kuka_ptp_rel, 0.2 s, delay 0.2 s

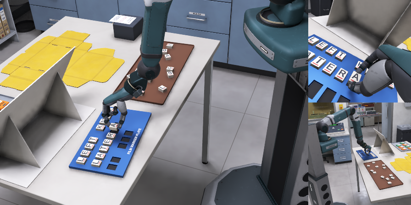R joints 6 66 105 -32 30, 618 -26 42, 16 29 -94, 87 -49 0, 13, tips 15 27 124, 15 64 125, 7 45 63. Torso joints 788. Base. Camera 689 1049 937, -16 -78 -61, -97 23 -5

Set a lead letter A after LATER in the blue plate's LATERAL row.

PTP_REL {A1 0.08, A2 1.12, A3 -0.82, A4 -0.29, A5 -0.47}
GRIP(0.0)
